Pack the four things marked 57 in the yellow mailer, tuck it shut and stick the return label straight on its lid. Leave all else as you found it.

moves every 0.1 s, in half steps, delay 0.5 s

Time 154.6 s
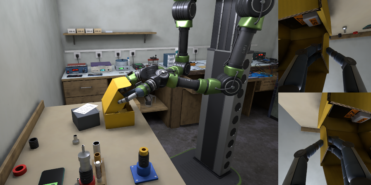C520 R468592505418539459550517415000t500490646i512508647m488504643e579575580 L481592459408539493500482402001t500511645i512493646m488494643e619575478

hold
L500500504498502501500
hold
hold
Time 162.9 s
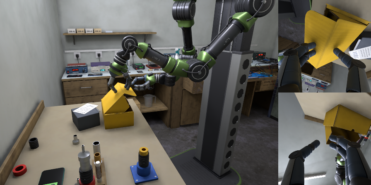C520 R494592527416520450554532422024t500479646i512520647m488520646e598564610 L479581476501596528412514454046t500532645i512469647m488470647e575558474

L511520503489500542500
L508516502491500534500i500503500
L507512500493500526500
L503508501496500517500
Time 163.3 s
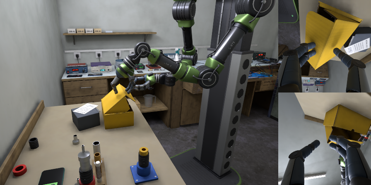C520 R495592527416520450554532422024t500479646i512520647m488520646e598564610 L480584477476595521412488454046t500532645i512468647m488470647e591567476

Li500503500
L500502500
hold
hold
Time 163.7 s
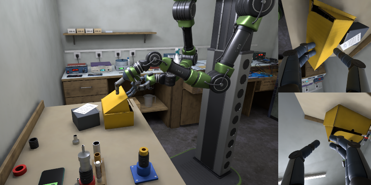C520 R495592527416520450554532422024t500479646i512520647m488520646e598564610 L481587477455588516417465456046t500532645i512468647m488469647e604572477

L497498499
L492498498
L488498496i500503499
L488498496
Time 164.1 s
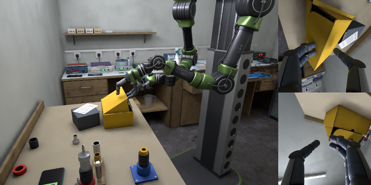C520 R495592527416520450554532422024t500479646i512520647m488520646e598564610 L482588477450586515419461456046t500532645i512469647m488469647e606572477

L493502497499500506500
L501506497496500512500
L507512500494502520500i500502500
L512514500493502526500
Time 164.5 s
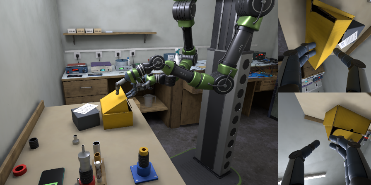C520 R495592527416520450554532422024t500479646i512520647m488520646e598564610 L480587476450586515419461456045t500532645i512470646m488469647e605572477

L510514501493502526500
L509514499495502522500
hold
Li500502501
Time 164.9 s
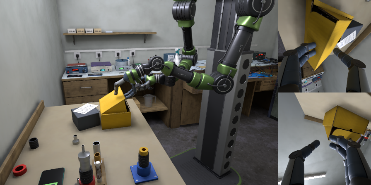C520 R494592527416520450554532422024t500479646i512520647m488520646e598564610 L480588476446583513421456457045t500532645i512470646m488469647e607573477

hold
hold
L496502498500500496500i500502501
L494498499503500489500
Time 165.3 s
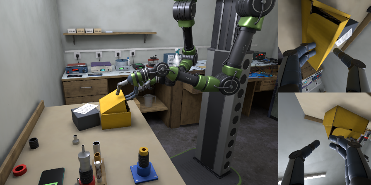C520 R495591527415520450553532422024t500479646i512520647m488520646e598564610 L481590476436576512427445460045t500532645i512470646m488469647e614574478

L492492498504502481500
L490488499507502474500
L490486499508502467500
L490486499510502463500
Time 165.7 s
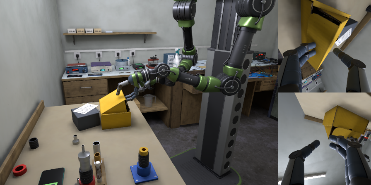C520 R495592527415520450553532422024t500479646i512520647m488520646e598564610 L481590476437577512426446460046t500532645i512469647m488469647e614574478

L489488497511502460500i500503499
L486490497509500461500
L486492497508500464500
L489492497508500467500
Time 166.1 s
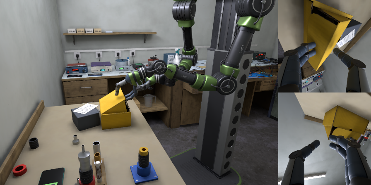C520 R494592527416520450553532422024t500479646i512520647m488520646e598564610 L480589476448584515420457459046t500532645i512469647m488469647e606572477

L492494498507500474500
L494494499504500481500
L499496498503500489500
hold
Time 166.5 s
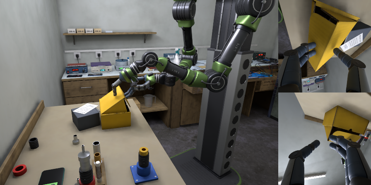C520 R494592527416520450553532422024t500479646i512520647m488520646e598564610 L478587476470593520412481457046t500532645i512469647m488469647e593568476

Li500503499
Lm500501500
hold
Lt500496500i500501500
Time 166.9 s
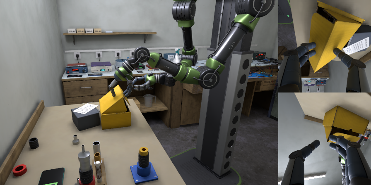C520 R494592527416520450554532422024t500479646i512520647m488520646e598564610 L477587476481595523410492457046t500532645i512469647m488469647e585564475

L500500500499500506500t500498500i500502500m500502500
L503502501497500511500t500495499i500505499m500505499
L503506501496500519500t500497499i500505499
L503508501494500528500t500496499i500506499m500505499
L503510501491500531500m500505500
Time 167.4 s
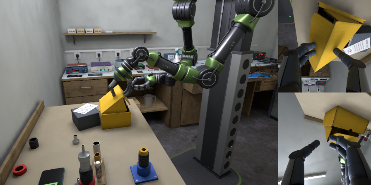C520 R495592527416520450554532422024t500479646i512520647m488520646e598564610 L477587476481595523410493457044t500530645i512469647m488469647e584564475

L503512501491500531500m500504500
L506514501493500526500t500498500i500504500m500504500
L506514501496500519500
hold
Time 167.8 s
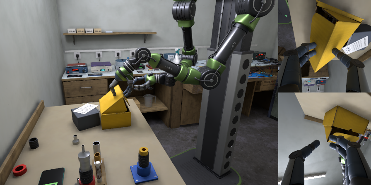C520 R495592527416520450554532422024t500479646i512520647m488520646e598564610 L477587476473594521411484457039t500527644i512472646m488471646e589566476

L503506501499500506500t500503502i500499501m500500501
hold
Lt500502501
Lt500501500
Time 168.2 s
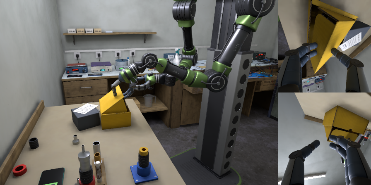C520 R495592527416520450553532422024t500479646i512520647m488520646e598564610 L477589476458589518415468458034t500525644i512474646m488473646e598570477

hold
hold
Lm500502500
L502498499
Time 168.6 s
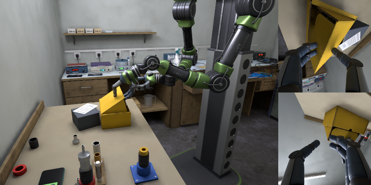C520 R495592527416520450554532422024t500479646i512520647m488520646e598564610 L477589476456588517416466458038t500528646i512473647m488472647e599570477

hold
Li500501500
Lm500503499
Li500502499
L500502500m500504499
L503508501499500506500
L506516501497500511500
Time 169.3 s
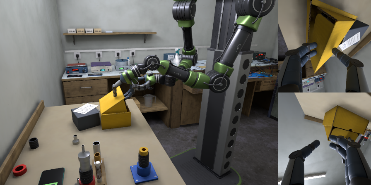C520 R495592527416520450553532422024t500479646i512520647m488520646e598564610 L477589476456588517416466458039t500528646i512472647m488472647e599570477

L508524502496500519500i500502500
L510530501493500523500
L513530501m500504500
L514528500499500506500
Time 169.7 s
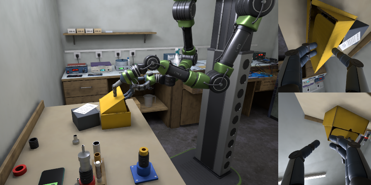C520 R495592527416520450553532422024t500479646i512520647m488520646e598564610 L477590476455588517416465459038t500528646i512473646m488473646e600570477

L512522500504498488500
L511522498506498472500
L509518499510500463500
L509518499509500459500t500498500i500501500
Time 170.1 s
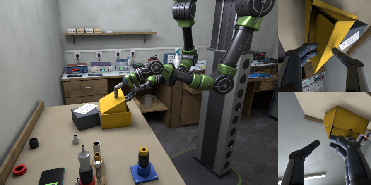C520 R495592527416520450553532422024t500479646i512520647m488520646e598564610 L479594476446583515420455460037t500528646i512474646m488474646e607573477

L507522500511500458500t500497500
L506524499511500460500i500500501
L504522500508500467500t500496499i500499500
L504518500506500475500m500504499
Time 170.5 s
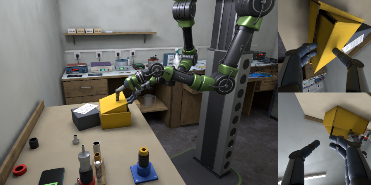C520 R495592527415520450553532422024t500479646i512520647m488520646e598564610 L481597476456588517416466458039t500530646i512474647m488473647e604572477

L506512501t500496499m500500499
L506508501502500492500m500498500
hold
Lm500498501
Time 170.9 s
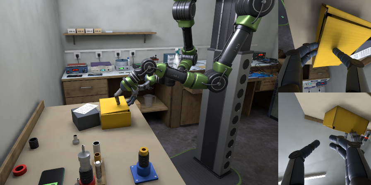C520 R494592527416520450554532422024t500479646i512520647m488520646e598564610 L482601476477595522410488457038t500529646i512474647m488475647e595569476

Lt500497500
Lm500499500
R490498492494502494500 L513506501
R474498481486506485500 L521506503
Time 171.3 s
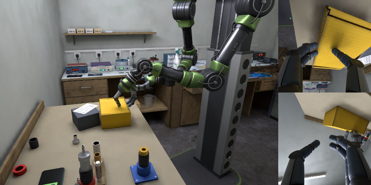C520 R495592527416520450554532422024t500479646i512520647m488520646e598564610 L482601476482596523410494457037t500528645i512473647m488475646e592567476

R448498466472512470500 L529508505
R426498454462518458500 L532506506
R409496446454520449500 L534506505
R400494442451520444500 L535506507
R396494443448516443500 L535506507t500497500
R397494444447512441500 L535506507
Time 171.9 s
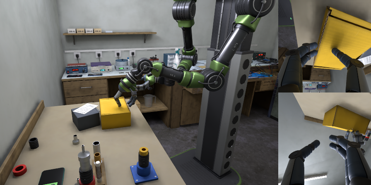C520 R490592525416523451553522418024t500479646i512520647m488520646e597566606 L484602477482596523410494457037t500528645i512473647m488474647e594568476

R396492447447508441500 L533506508
R397490449446504440500 L530506507
R398490453444500441500 L523504507
R401490458444498441500 Lt500498500
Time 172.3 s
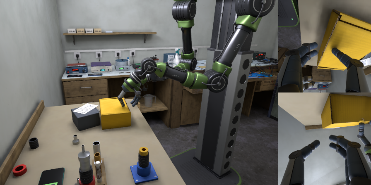C520 R474592516419535453544482412024t500479646i512520647m488520646e588573587 L489602478482596523410494457037t500527645i512473647m488474647e598570476

R405488461444494441500 L508492502
R408486463447492441500 L506476499
R413484467448490443500 L507452493
R419482473452490445500 L507430484t500499500
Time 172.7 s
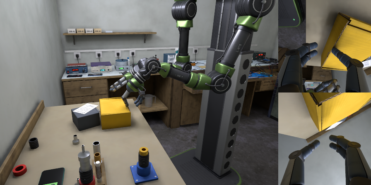C520 R458591508429543445530447421024t500479646i512520647m488520646e570575571 L493602478482596523410494457037t500527645i512473647m488474647e603571477

R436484481459492453500 L507428481t500501500
R454486487469494465500 L505438482t500502500
R476490492482496478500 L504460488
hold
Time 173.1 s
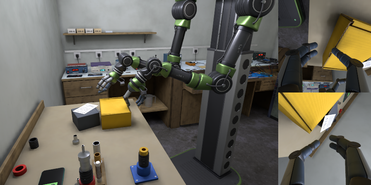C520 R440590500449544426505415447024t500479646i512520647m488520646e548571563 L494599478483596524410495457036t500526646i512473647m488474647e602571477

hold
L504498500
hold
hold
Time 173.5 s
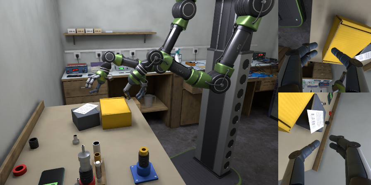C520 R431588497461538416487407464024t500479646i512520647m488520646e532565561 L495589475483596524410495457037t500527646i512473647m488474647e599570476

hold
R502500499
R503500498
R503500498
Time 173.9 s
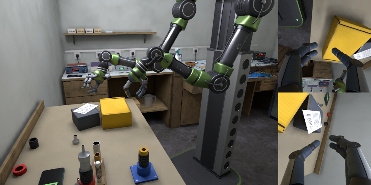C520 R430587497462537415485407466024t500479646i512520647m488520646e531565561 L495588475483596524410495457037t500528646i512473647m488474647e599570476

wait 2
L497496495508486497500
L491496489518470496500
L485496483535448492500
L481498481549432491500
L478500481557422490500
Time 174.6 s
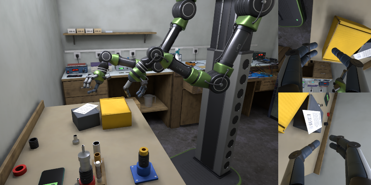C520 R430587496462537415485407466024t500479646i512520647m488520646e531565561 L495588475483596524410495457037t500528646i512473647m488474647e599570475

L478504481563418491500
L478504481566416492500
L479506482568416492500
L479506482570416491500
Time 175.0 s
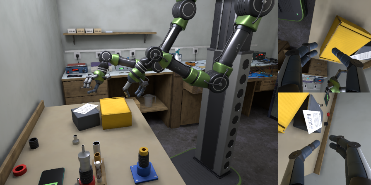C520 R430587496462537415485407466024t500479646i512520647m488520646e531565561 L493587474481593532420504441037t500528646i512473647m488474647e596569474

L480506479570416491500
L479504478569418490500
L481504477569418490500
L478502476568418488500
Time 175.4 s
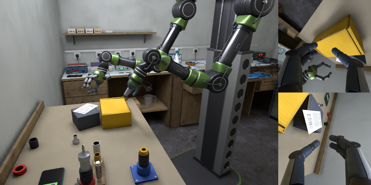C520 R430588496462537415485407466024t500479646i512520647m488520646e531565561 L489588471465578552456535417037t500528646i512473647m488474647e596569471

L478504476570416487500
L475502478569416485500
L473502479568416484500
L471502483567418482500
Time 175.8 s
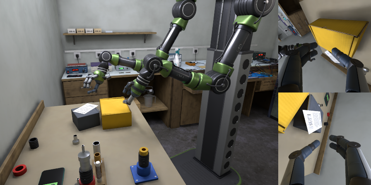C520 R430587496462537415485407466024t500479646i512520647m488520646e531565561 L484588468442558557499569428037t500528646i512473647m488474647e597569469

L469502484567418479500
L467502485566418477500
L467504485567418475500
L467506485566418473500
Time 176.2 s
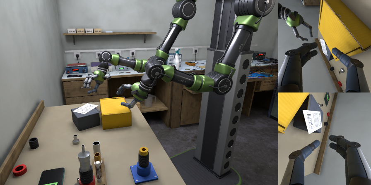C520 R430587496462537415485407466024t500479646i512520647m488520646e531565561 L479589463418542540534591476037t500528646i512473647m488474647e599570469

L469508484566416473500
L468508480565416471500
L471510476565418471500
L471510473565418471500
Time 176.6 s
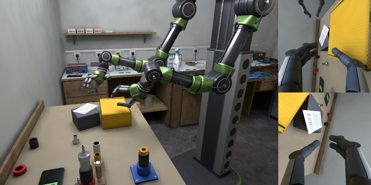C520 R430587496462537415485407466024t500479646i512520647m488520646e531565561 L472590460410542514544584531037t500528646i512473647m488474647e596569469

L475510471566418470500
L476510470566418470500
L479510471566420470500
L480508472567420472500
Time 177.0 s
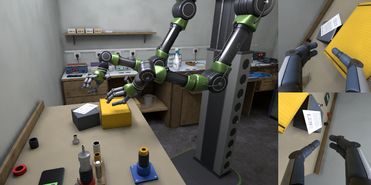C520 R430587496462537415485407466024t500479646i512520647m488520646e531565561 L467591457416554492532561573037t500528646i512473647m488474647e590566468

L480506475569422471500
L480506479570424473500
L479510482567428475500
L484520486554442480500
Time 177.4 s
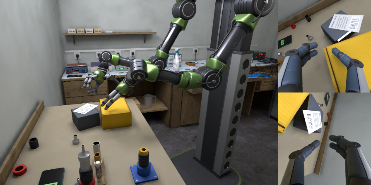C520 R430588496462537415485407466024t500479646i512520647m488520646e531565561 L463594452435574480498524597037t500528646i512473647m488474647e581561466

L489532490539458487500
L497544495
L502552499
L502550499502498499500
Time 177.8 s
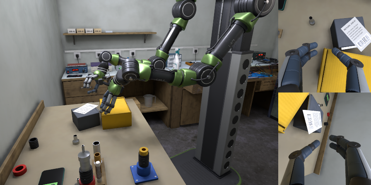C520 R430588496462537415485407466024t500479646i512520647m488520646e531565561 L459596448457590489455489589037t500528646i512473647m488474647e573555462

L506544501
L514528503
L526514507
L534502509
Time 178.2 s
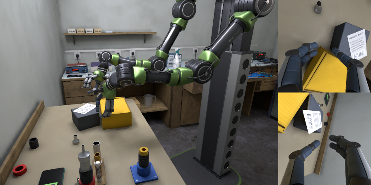C520 R430588496462537415485407466024t500479646i512520647m488520646e531565561 L457603446466594500434476571037t500528646i512473647m488474647e571553460

L541498512
L542498511
R502500499 L541498512
R504512495499494498500 L538498512
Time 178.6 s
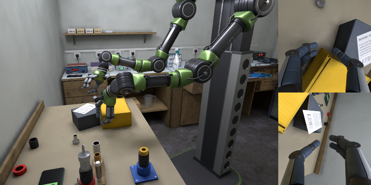C520 R430588496462537415485407466024t500479646i512520647m488520646e531565561 L459609447466594501434476571037t500528646i512473647m488474647e572554460

R503528489497488495500 L534498509
R505550482496480493500 L521496503
R504562476496474490500 L506494499
R506564472496474490500 L496482493
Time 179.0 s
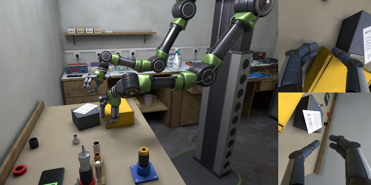C520 R430587496462537415485407466024t500479646i512520647m488520646e531565561 L464609448466594500434476571037t500528646i512473647m488474647e578559462

R505556471497480492500 L495470492
R504540469498488497500 L497446492
R505524466 L501430494
R503510467500498500500 L502428496
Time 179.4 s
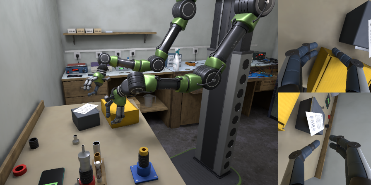C520 R431595494472537411485407466024t500479646i512520647m488520646e527563560 L469609450466594500434476571037t500528646i512473647m488474647e582561463

R504504472 L502440496
R503500482 L501464497
L502482499
R502498496
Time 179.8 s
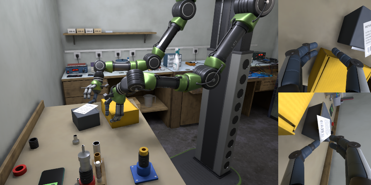C520 R431603489482536409485407467024t500479646i512520647m488520646e522559558 L468603449466594500434476571037t500528646i512473647m488474647e581560462

hold
hold
hold
hold
